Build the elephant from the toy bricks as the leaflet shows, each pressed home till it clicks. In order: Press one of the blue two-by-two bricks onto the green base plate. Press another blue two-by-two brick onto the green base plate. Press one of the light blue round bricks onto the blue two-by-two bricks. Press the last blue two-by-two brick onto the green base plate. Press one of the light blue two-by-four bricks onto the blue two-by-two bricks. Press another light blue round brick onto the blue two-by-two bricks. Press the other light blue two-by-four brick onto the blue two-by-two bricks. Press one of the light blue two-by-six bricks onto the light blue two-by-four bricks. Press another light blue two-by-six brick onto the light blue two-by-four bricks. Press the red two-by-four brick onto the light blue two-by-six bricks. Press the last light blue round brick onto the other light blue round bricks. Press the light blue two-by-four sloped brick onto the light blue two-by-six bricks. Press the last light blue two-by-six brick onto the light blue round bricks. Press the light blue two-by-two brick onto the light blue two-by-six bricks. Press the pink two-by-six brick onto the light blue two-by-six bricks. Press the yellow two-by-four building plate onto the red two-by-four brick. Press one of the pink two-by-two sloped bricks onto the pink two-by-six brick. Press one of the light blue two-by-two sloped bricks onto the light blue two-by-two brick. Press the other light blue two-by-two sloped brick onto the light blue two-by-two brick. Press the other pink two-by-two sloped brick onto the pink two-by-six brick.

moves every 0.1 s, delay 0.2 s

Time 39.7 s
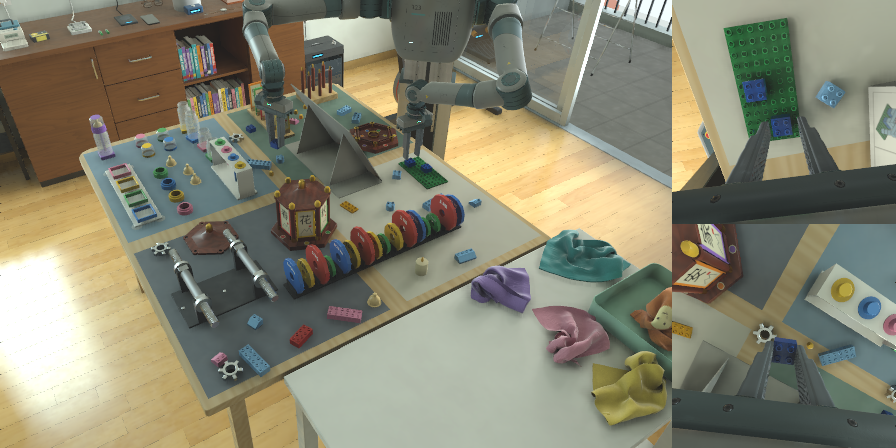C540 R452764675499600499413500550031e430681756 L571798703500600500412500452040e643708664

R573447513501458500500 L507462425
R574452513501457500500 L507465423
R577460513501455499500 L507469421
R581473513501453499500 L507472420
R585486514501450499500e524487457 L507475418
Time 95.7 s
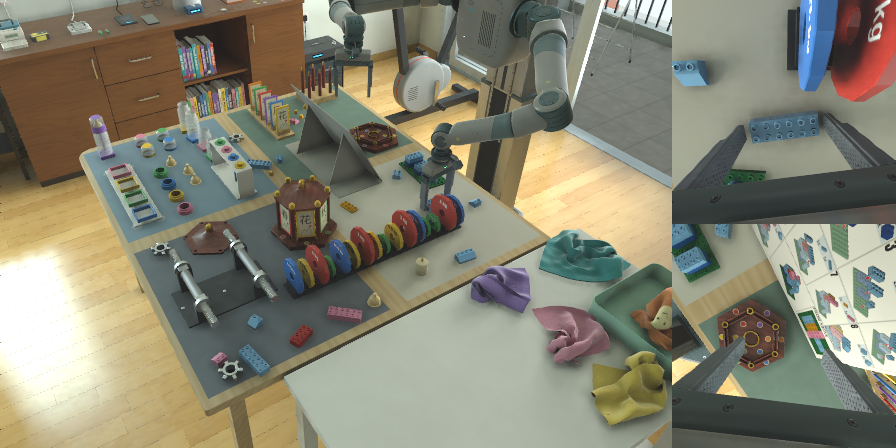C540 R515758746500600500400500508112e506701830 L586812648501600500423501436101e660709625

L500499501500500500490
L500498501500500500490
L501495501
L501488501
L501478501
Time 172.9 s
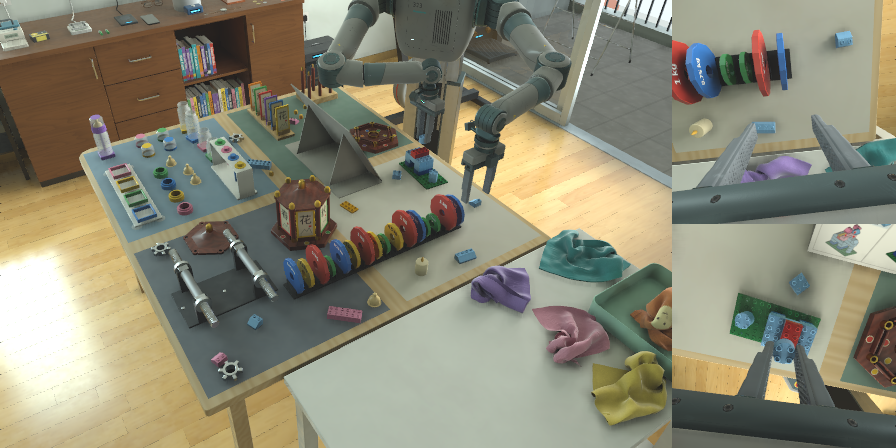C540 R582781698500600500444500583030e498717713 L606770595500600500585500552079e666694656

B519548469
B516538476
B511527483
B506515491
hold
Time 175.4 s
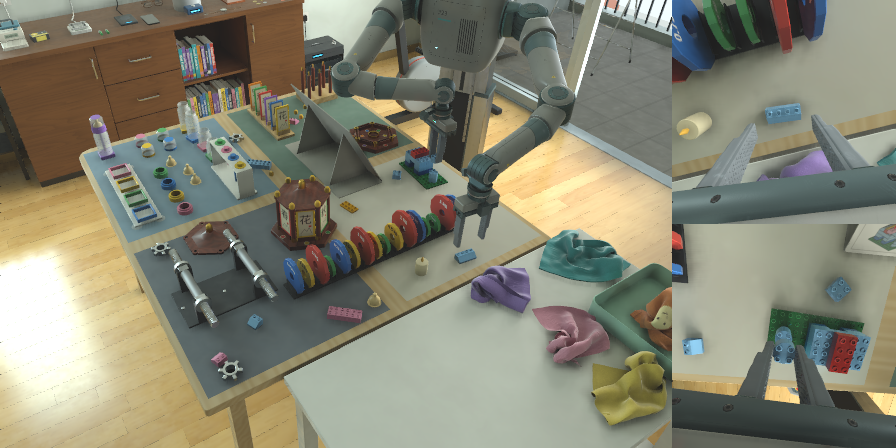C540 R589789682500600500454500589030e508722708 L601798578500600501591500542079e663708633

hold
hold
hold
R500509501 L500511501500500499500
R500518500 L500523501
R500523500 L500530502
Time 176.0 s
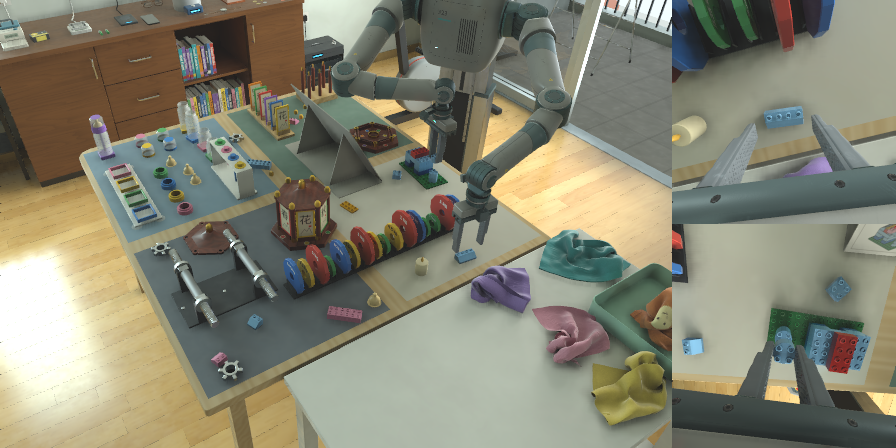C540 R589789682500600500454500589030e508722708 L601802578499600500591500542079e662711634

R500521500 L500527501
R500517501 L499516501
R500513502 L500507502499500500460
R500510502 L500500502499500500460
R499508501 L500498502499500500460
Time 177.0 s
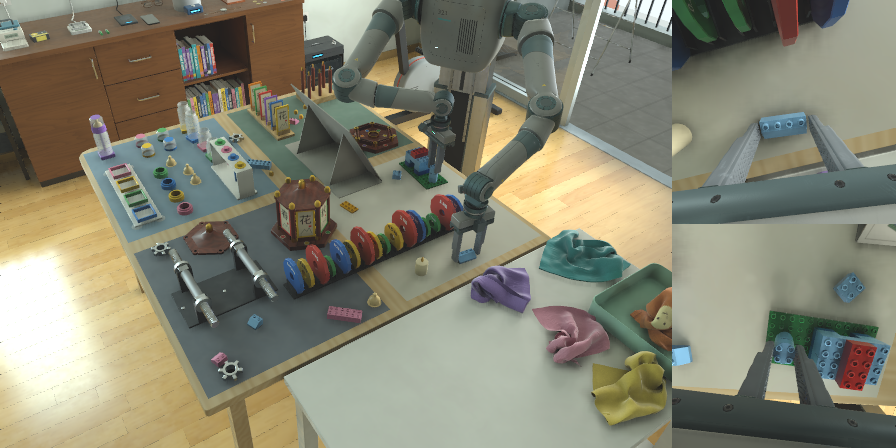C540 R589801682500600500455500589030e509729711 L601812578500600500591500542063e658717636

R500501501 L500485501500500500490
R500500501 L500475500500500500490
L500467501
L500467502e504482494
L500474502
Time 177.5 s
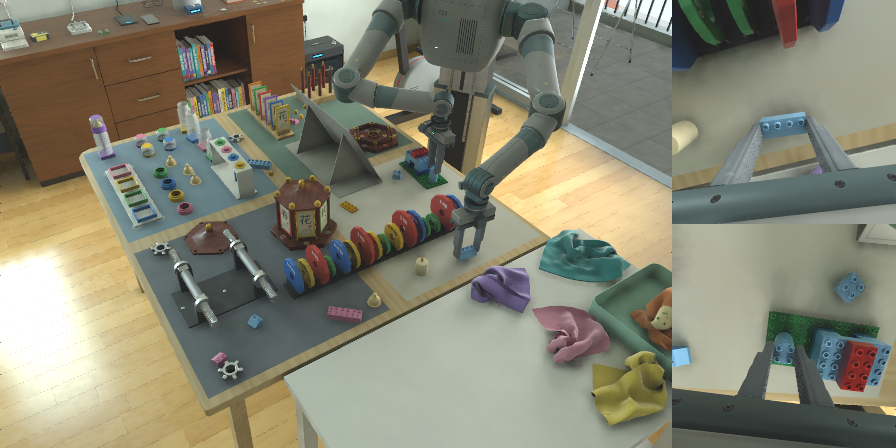C540 R589801682500600500455500589030e509729711 L601807578500600499591500542062e659715635

L500484502
L500492502
hold
hold
hold
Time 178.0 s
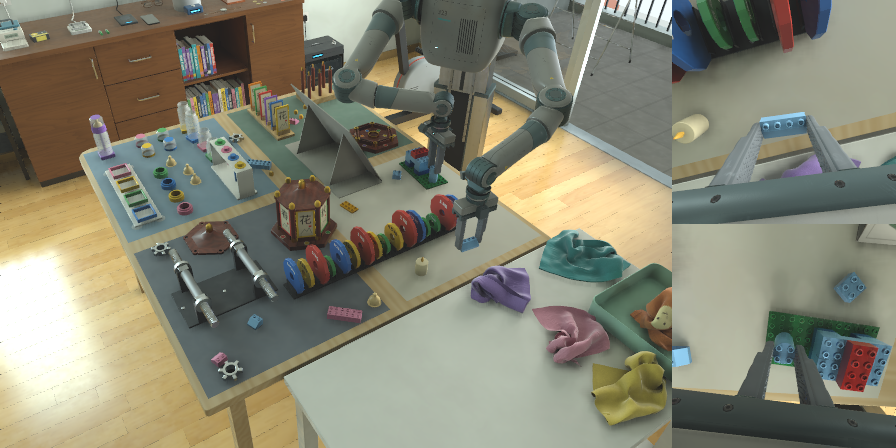C540 R589801682500600500455500589030e509729711 L601800578500600500591500542062e662710634

R500500501500500500510 L499490506500504500500
R500499501 L498480513500508500500
L495462524500515500500
R500496502 L493448535500522500500
R500489502 L491437545500529500500e524468495
R497479502 L490437554501535500500e522467496
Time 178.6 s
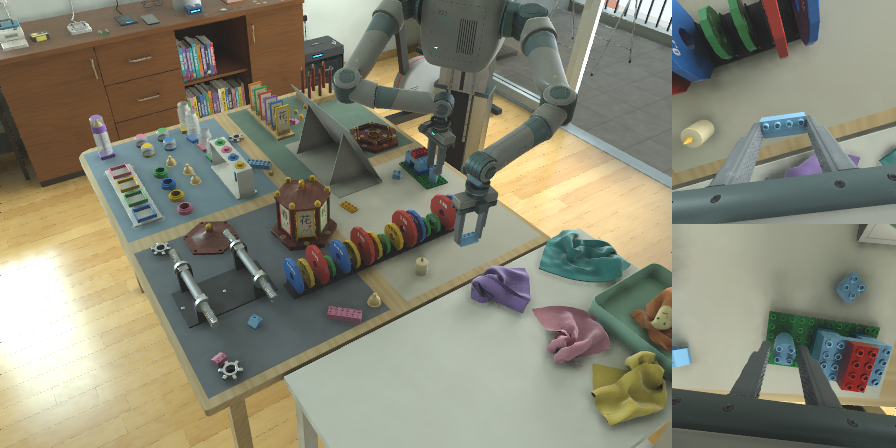C540 R589801682500600500455500589040e510729710 L600795581500600499594500535062e666707633

R486465503499501500500e484477499 L488450563501541499500e516473497
R472455505499503500500 L486467571501546499500e511484499
R454450508500505500500 L485483577501550499500e506494500
R440450511500507500508 L484493580501552499500e500499500
R431452513501508500500 L485497581501553499500e492499499
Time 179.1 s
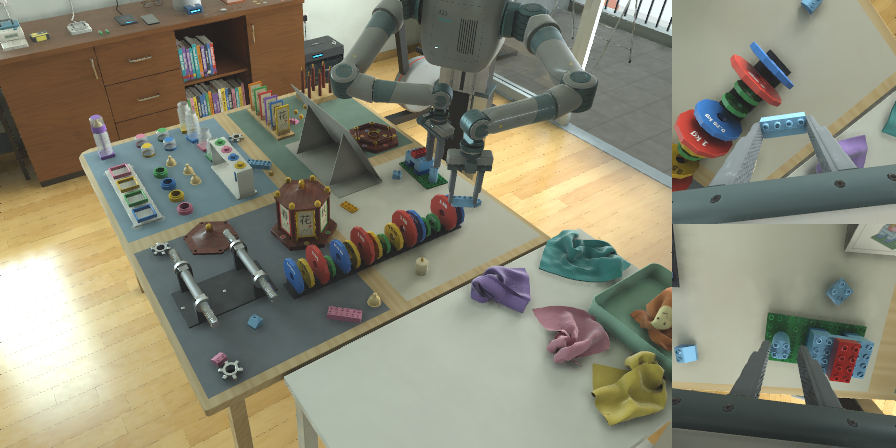C540 R584790683500600499456501590040e502720711 L595772605500600498598500480062e676695632

R428452514500508500500 L484499581501553499500
R427452514500508500500 L484502581501553499500
R427452514500508500500 L484505581502553499500
R427453514501508500500e453462553 L484510582502553499500
R427453513501508500500 L485512581501553500500
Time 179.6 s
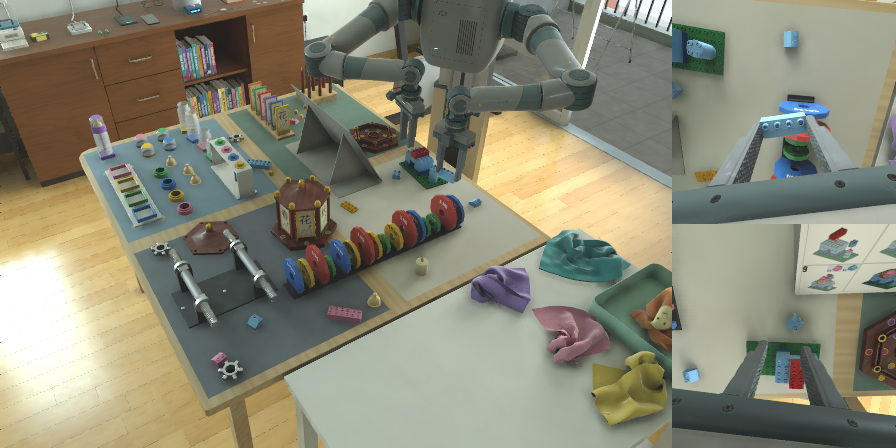C540 R559772687500600499465501594048e483709724 L589772633500600498564499424062e674695631

R427452513501508501500 L485513580501553500500
R427453513500508501500 L485513580501553500500
R427455513500508501500 L485513580501553500500e447511507
R426460513500509500500 L485513580501552500500e441508510
R422471514500509500500 L485513580500552500500e437508513
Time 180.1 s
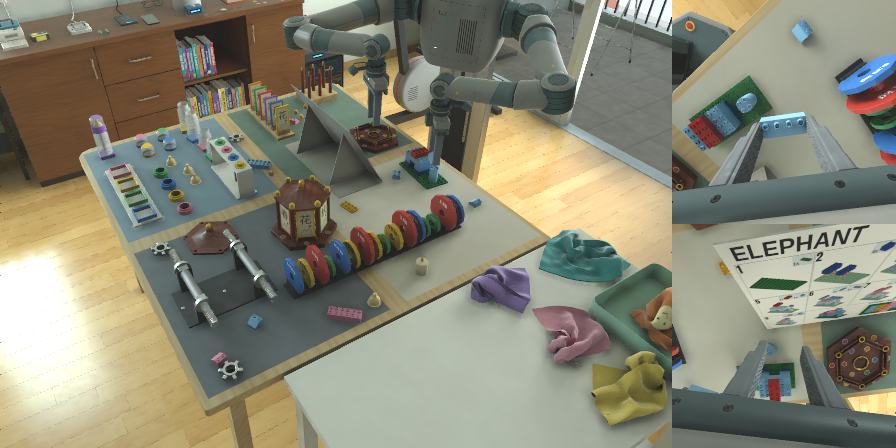C540 R529753692500600500476500597048e465695747 L583776666500600499494499400062e660698632

R419483515500510500500 L486513579500552500500
R416492515500510501500 L487515575500550500500
R415497515500510501500 L488516568501545500500
R416502515500509501500 L492519549501533500500
R420508514500509501500 L496519530501519501500
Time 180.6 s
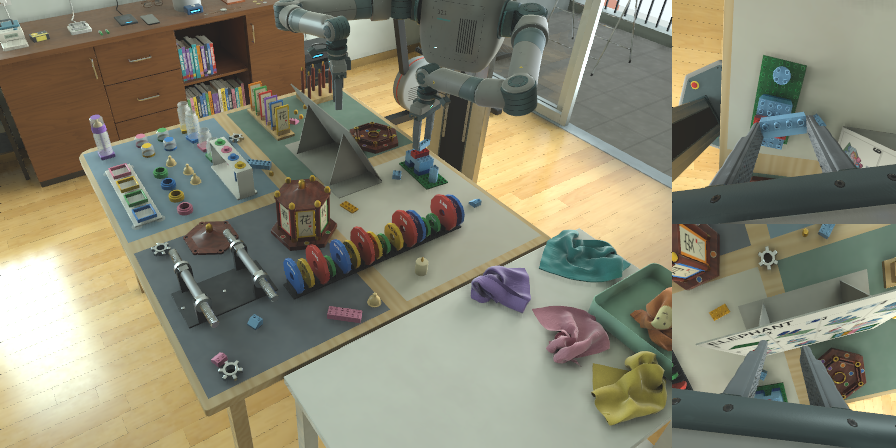C540 R496742697501600500489501599048e456688771 L576782698500600499428500430062e633702638

R428524513500508501500 L499515513501509501500
R436541511500507502500e499512521 L501508505
R443557510500507502500e500517517 L501503501500501500500
R446565509500506502500e501520511
R448569509500506501500e502523506
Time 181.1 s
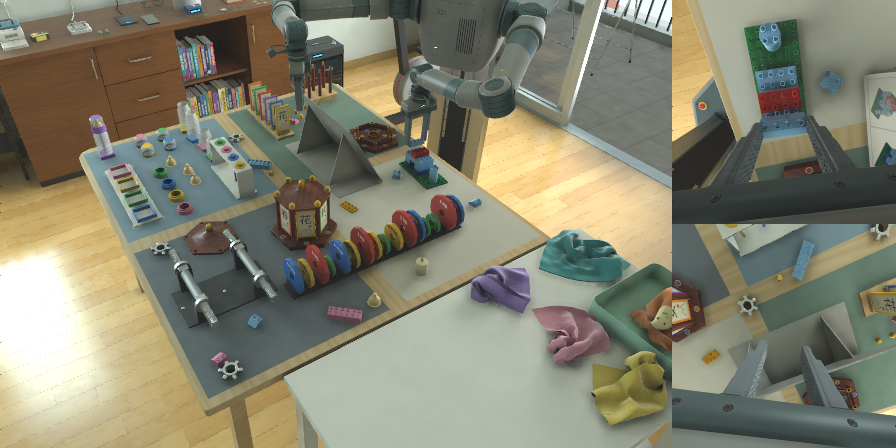C540 R464748703501600500501500600048e454690787 L574789711500600500411500455062e623708643

R449570509500506501500e502522500
R449571509500506501500
R450570509499506502500
R452567508499505502500
R456563508499505502500
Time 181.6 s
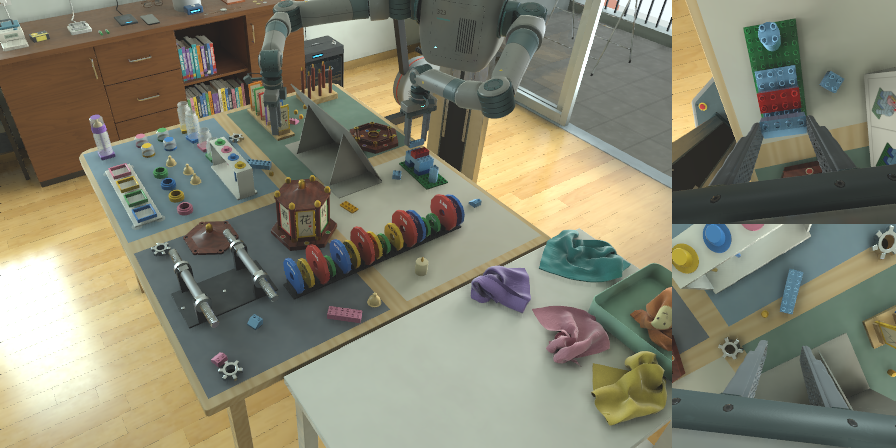C540 R440779707501600501511499599048e455700789 L574789711500600500411500455062e622708643

R466551506 L502499501
R477537504500503501500
R489521501
hold
hold
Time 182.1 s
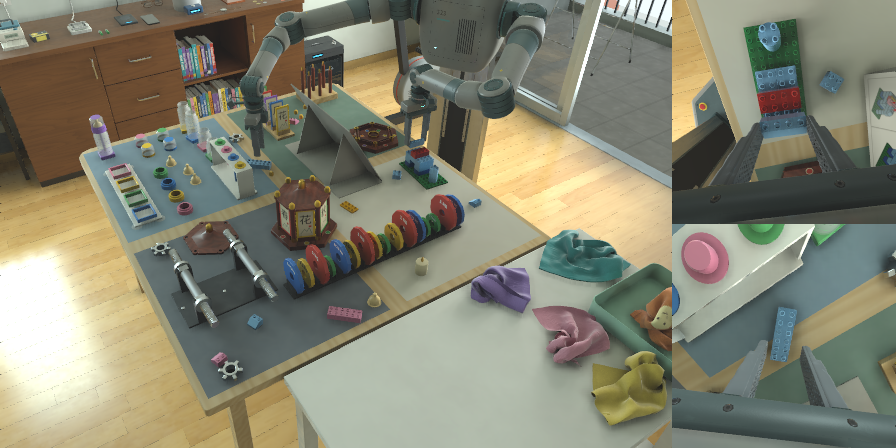C540 R425799710501600500516500599048e456708785 L574789711500600500411500455062e622708643

R502500500
hold
hold
hold
hold
R503498499 L502500500
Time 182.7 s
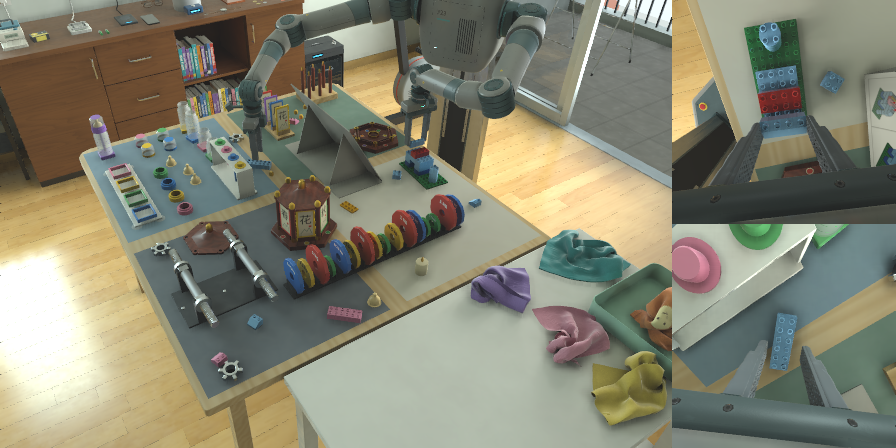C540 R423802709500600500517500599048e457709784 L574789711500600500411500455062e622708643

R504498499 L503500499
hold
hold
hold
hold
R500512501 L501505501
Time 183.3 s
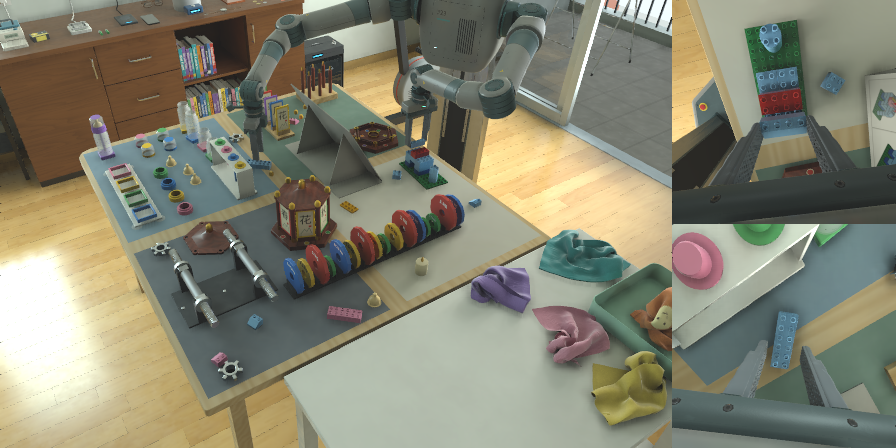C540 R424802709500600500517500599048e457709784 L574789711500600500411500455062e623708643

R499524500500501501500 L501511501500499500500
R499531500 L501515501
R499527500 L501513499
R501517501 L502510499
R501506501499500500460 L502508500500500501500
R502500501499500500460 L502508500
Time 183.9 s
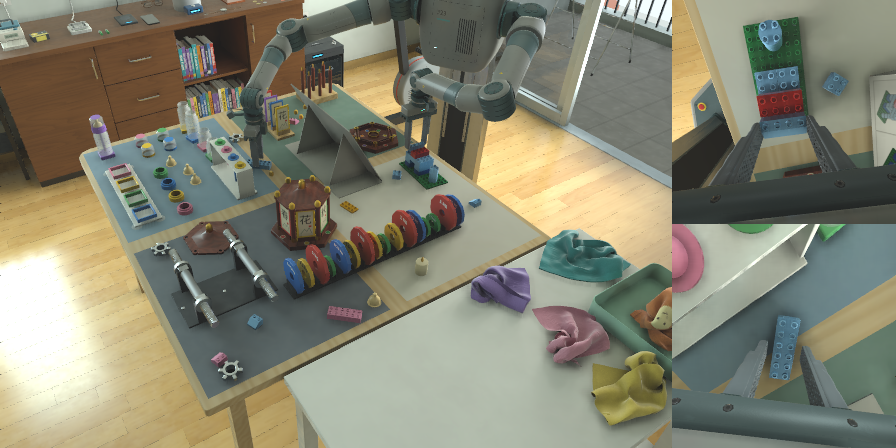C540 R423812709500600500518500598048e458714781 L574794711500600500411500454062e623711643

R501498501500501500463 L501509500
L501510500
L501513500
R501498500 L501513500
R501496500
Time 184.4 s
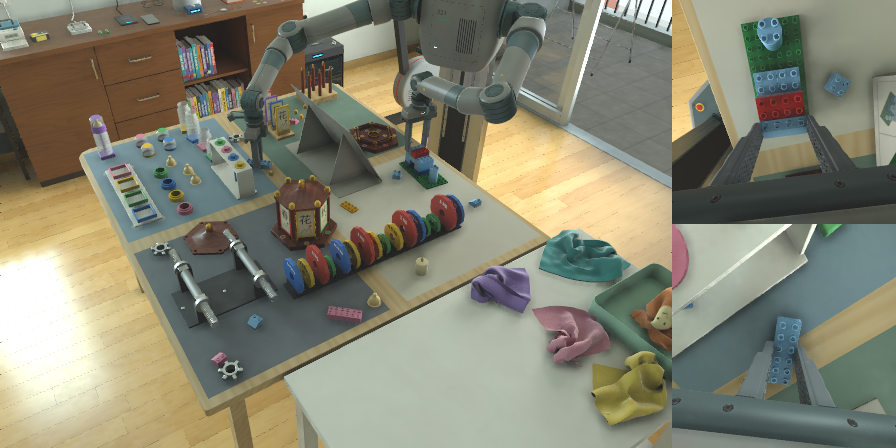C540 R424812709500600500519500598031e458714781 L574796711500600500411500454062e624712644

R501492500 L501506500
R501485500 L501502500
R501475500 L501501500
R501466500
R501466500
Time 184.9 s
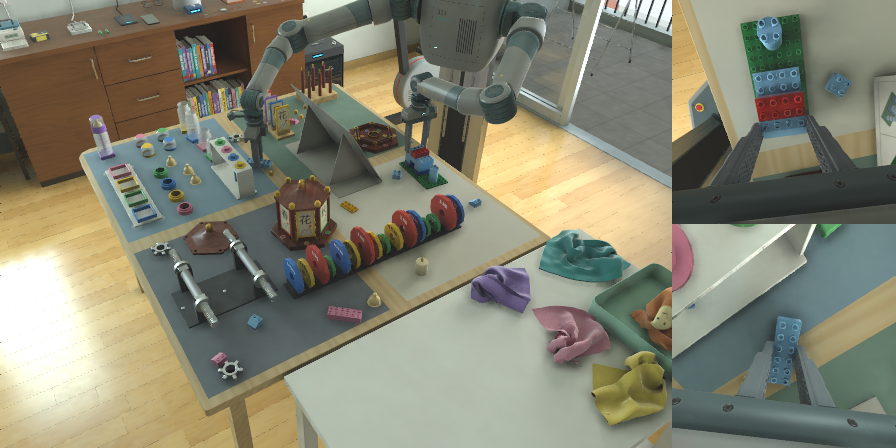C540 R424811709500600500519500598031e458713781 L574797711500600500411500454062e624713644

R502473500
R501484500
R502492500
hold
hold
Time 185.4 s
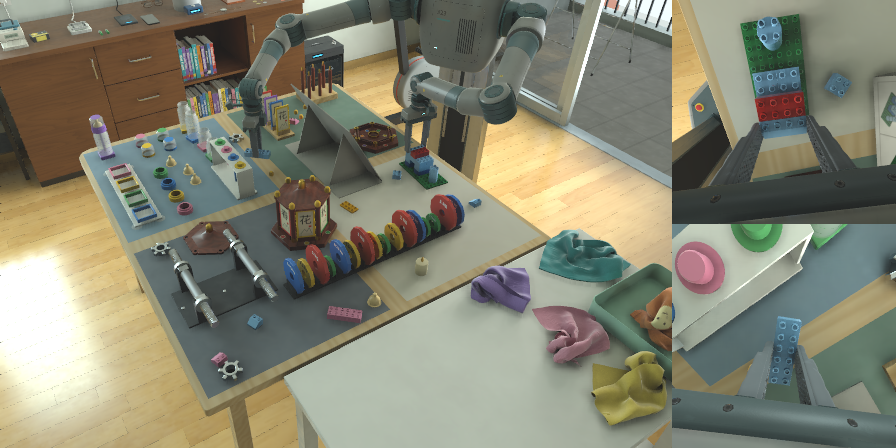C540 R424800709500600500519500598031e457708784 L574797710500600500411500454062e624713644

hold
R506491500499498500500 L501500501500500500510
R511482499499496500500 L501499501
R522465498500492500500
R531450497500488500500 L502496501
R539437496500485500500e495474510 L502489501
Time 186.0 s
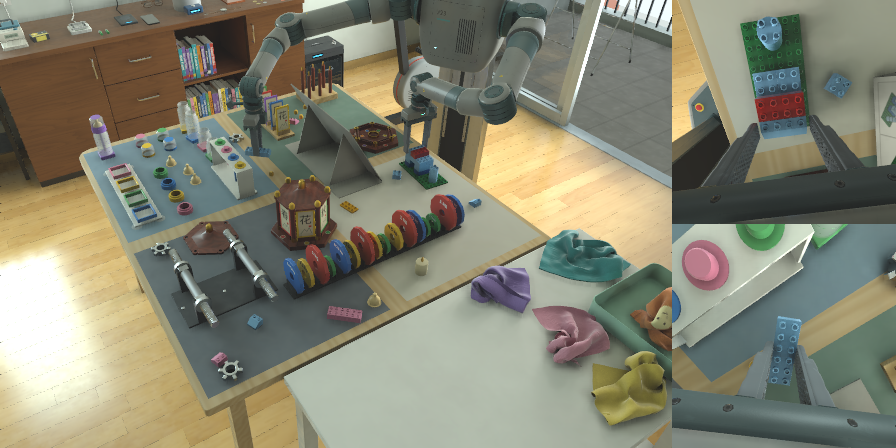C540 R425798709500600500517500599031e456707786 L574797710500600500411500454072e624713644

R543431496500483500500 L503480498500499500500
R546428495501483499500 L509469487501496500500
R546427495501483499500 L519464473501492500500
R547426495501482499500 L531467455502486500500
R548426495501482499500 L541474441502481501475
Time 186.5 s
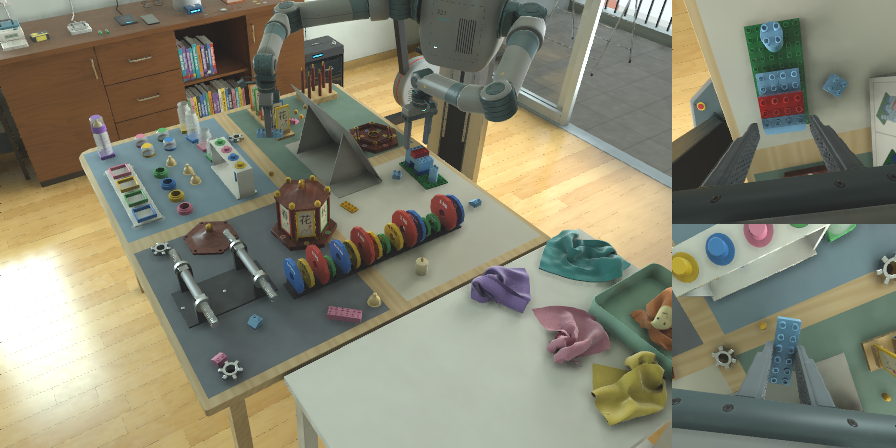C540 R441771707499600499495501600031e454696792 L575790709500600501412500452072e628707641

R550431494500481499500 L547480433502478501500
R554439494500479499500 L549484430501477501500
R563457493500475500500e501485480 L549486428501477501500e597479491
R573475492501471500500e502490473 L549487428501476502500e597479499
R581489491501469500500e503496466 L549488427501476502500
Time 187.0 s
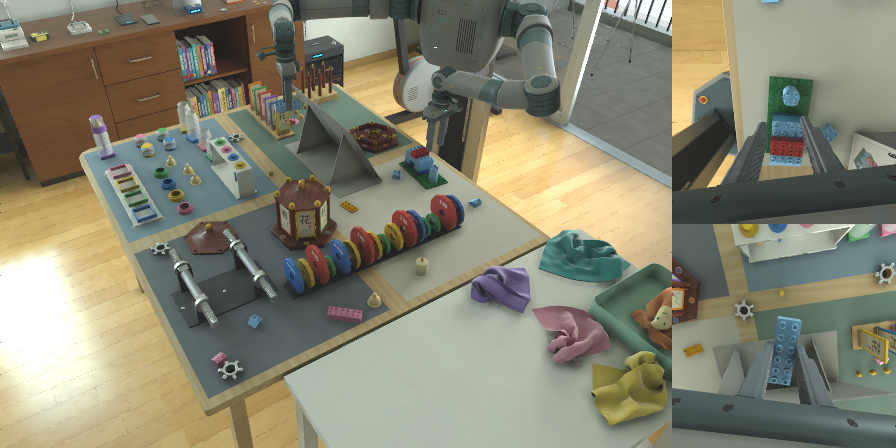C540 R461744704500600499469501595031e454688789 L592780684498600503428501430047e664698631

R585496490501467499500e504498461 L550489427501476502500
R586499490501467499500e506501456 L550491427501477502500
R586500491500467499500 L550491427501477502500
R586503491500467499500 L549492426500477502500
R584508491500467499500 L549493426500476502500
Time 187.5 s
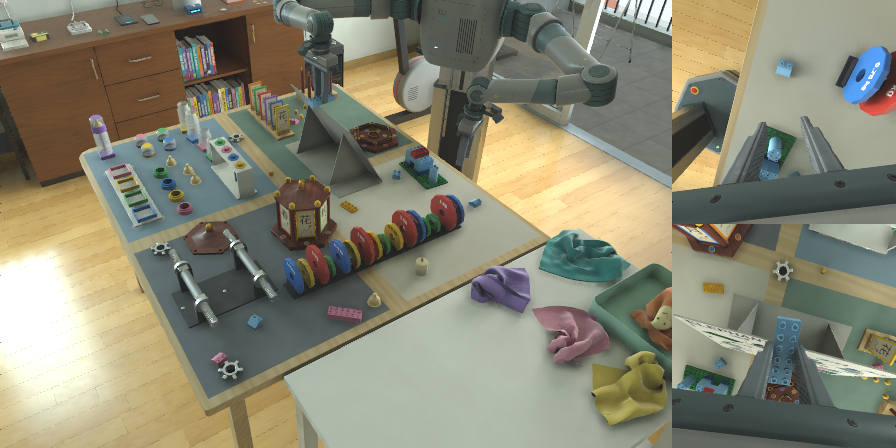C540 R493740700499600500431500572031e456686773 L612776654494600504455501411047e700691636

R580519491501469499500 L549494426500476502500
R576530491501470499500e522518441 L549495426500476502500
R574539492500471499500 L549496426499477502500
R573543493500471499500 L549497427499477502500
R572544493500472499500 L549497427499477502500e517498510
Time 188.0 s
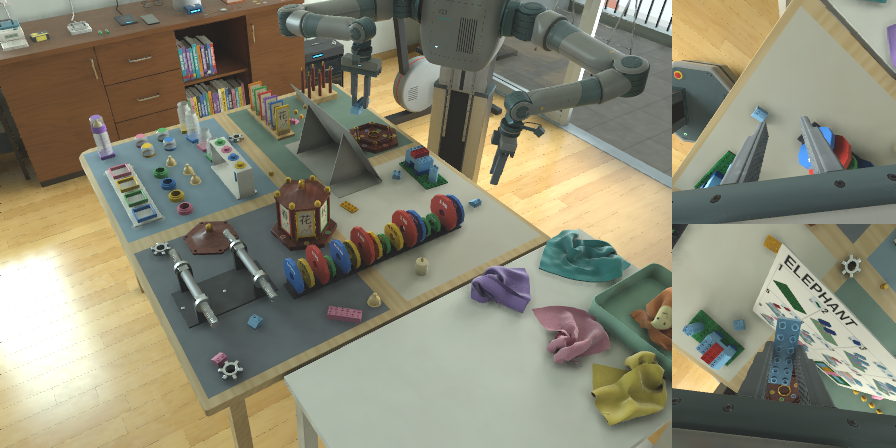C540 R523745696499600500408499539031e462690754 L629774626490599503484501401047e717690643

R572544493500472499500 L549498427499476502500e510498506
R571544493499472499500 L549499426499476502500e503499502
R571545493499472499500 L548500426498476502500e497501498
R571544493499472499500 L548501426498476501500
R570545493500472499500e555530455 L548502427498476501500
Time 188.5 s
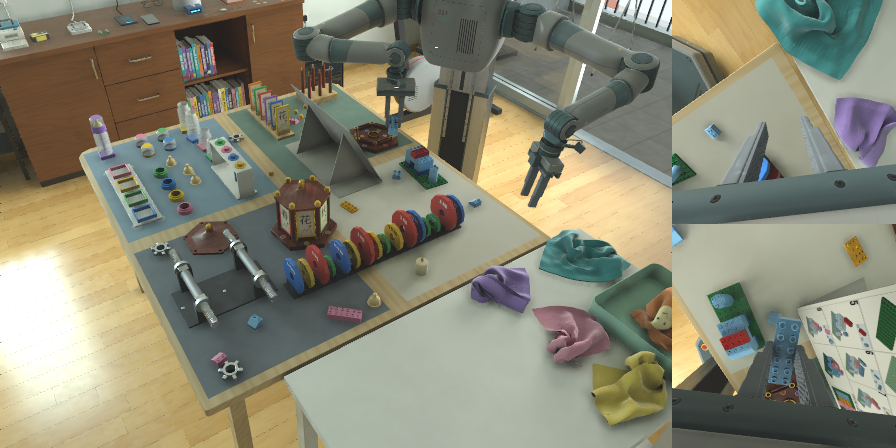C540 R555765692500600501400500495031e481705726 L651773593486599499520502402047e725689648

R566544494500474499500 L546503429498477501500
R557542494499477499500 L543505433498479501500
R540536497499484499500 L534506447498483501500
R522528499 L524505463498488500500
R508517501 L513503480498493500500
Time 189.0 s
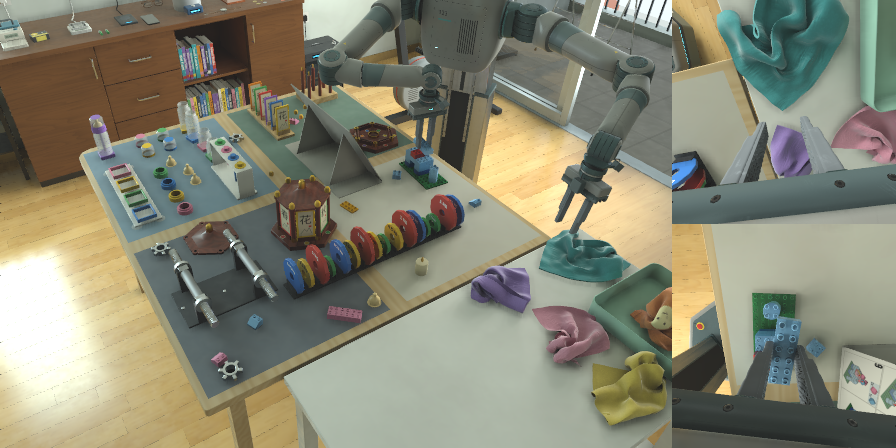C540 R582783689500600501409500459031e501717710 L671775563485599493550502414047e717692643

hold
hold
hold
hold
R500499501
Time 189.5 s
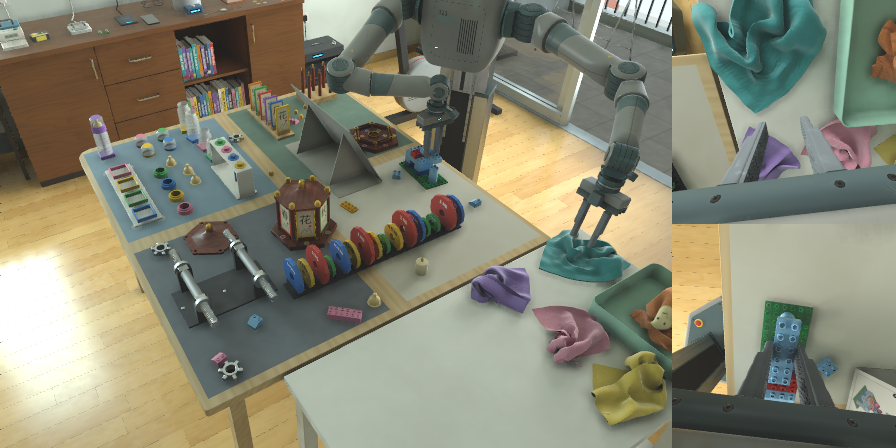C540 R586789689501600500411501455031e503720710 L676776556485598490557501418047e714693642

hold
R499499502 L497498502
R498499502 L497497503
hold
hold
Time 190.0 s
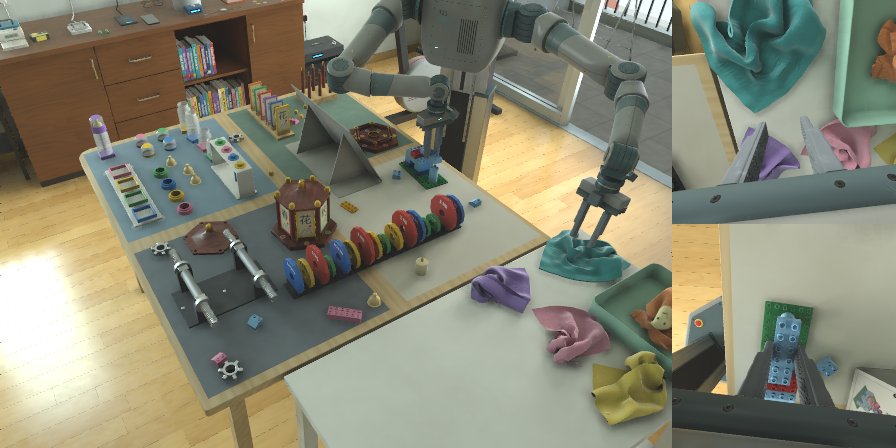C540 R586789689501600500411501455031e503720710 L675777555485598490557501418047e714693642

hold
R499506501500499501500
R499512501
R499515501
R499513502
R499510502499500500500
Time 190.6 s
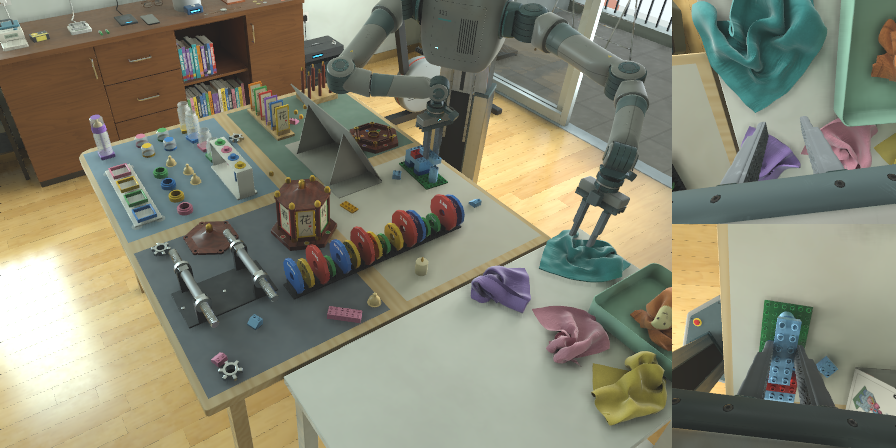C540 R585791689500600501411500454031e503720710 L675776556485598490557501418047e714693642

R499509503
R499508502
R499509501
R500510501
R500513501 L499499501
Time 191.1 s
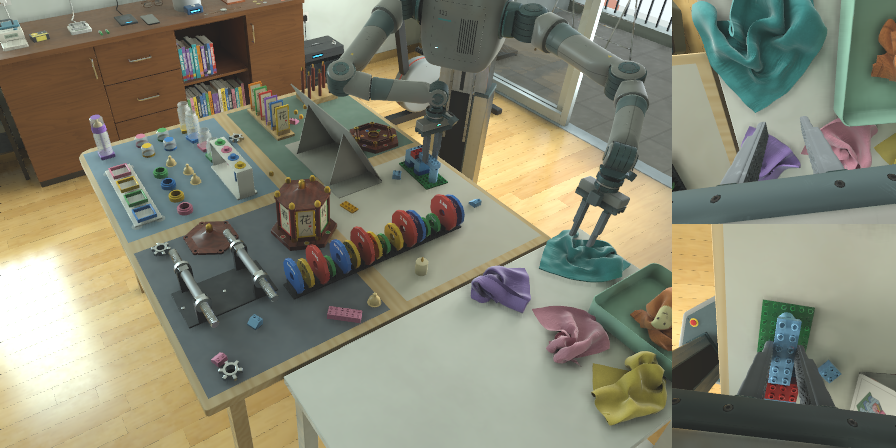C540 R585796689500600500411500454031e504723712 L675776556485598490557501418047e714693642

hold
hold
R499506501
R499502501
R499501501
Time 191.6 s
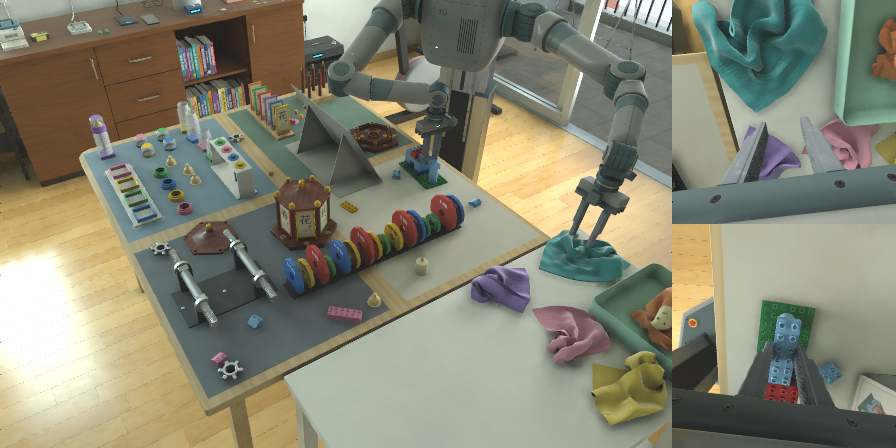C540 R585797689500600500411499454031e504724712 L675776556485598490557500418047e713693641

hold
hold
R500500502500500500510
R500499502
hold
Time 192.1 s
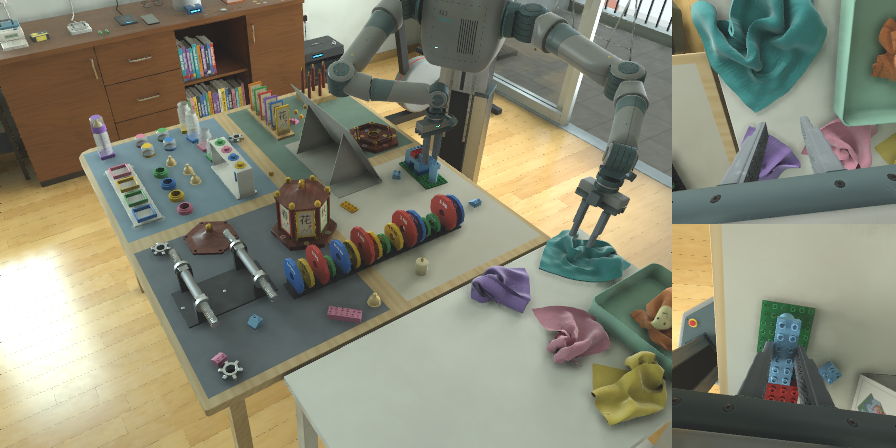C540 R585797689500600500411499454031e504724712 L675776556485598490557501418047e713693642

R500496501
R500489501
R500479504500499499500
R502468516500497499500
R504462532501495500500
